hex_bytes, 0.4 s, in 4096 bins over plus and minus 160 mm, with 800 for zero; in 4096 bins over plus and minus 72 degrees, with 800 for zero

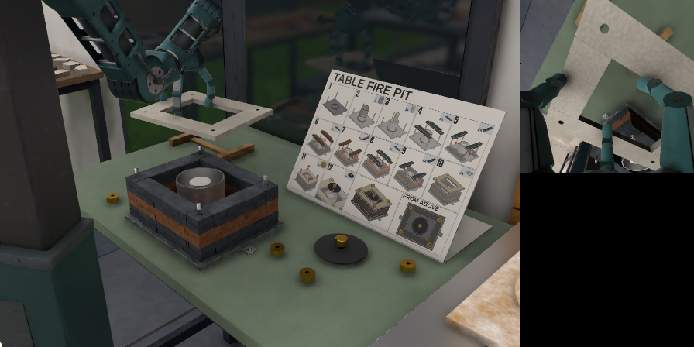R -195 428 1287, -6 100 4, 80 7 -60, 111, tips 0 -74 152, 51 29 154, -51 29 154. Base. Camera 603, -1 44 90, 100 2 0

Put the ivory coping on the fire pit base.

8008008008008008000008008008008008008008008008007058027E1
